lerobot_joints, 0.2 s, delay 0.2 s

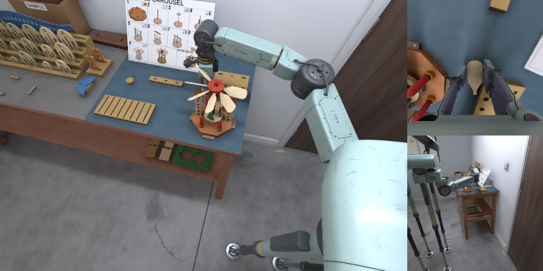R joints -14 100 -89 66 -81 95 -21, 652 471 883, 0 0 -100, 98 21 0, 33. Torso joints 609. Base. Camera 35 333 1541, 50 12 -86, 23 -97 0
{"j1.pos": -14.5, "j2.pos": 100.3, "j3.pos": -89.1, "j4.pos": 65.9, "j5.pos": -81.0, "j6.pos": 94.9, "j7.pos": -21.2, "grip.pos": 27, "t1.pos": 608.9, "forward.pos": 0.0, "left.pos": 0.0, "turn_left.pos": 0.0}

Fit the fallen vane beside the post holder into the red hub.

{"j1.pos": -14.0, "j2.pos": 102.9, "j3.pos": -86.4, "j4.pos": 63.0, "j5.pos": -75.5, "j6.pos": 100.1, "j7.pos": -13.3, "grip.pos": 23, "t1.pos": 608.9, "forward.pos": 0.0, "left.pos": 0.2, "turn_left.pos": 0.0}
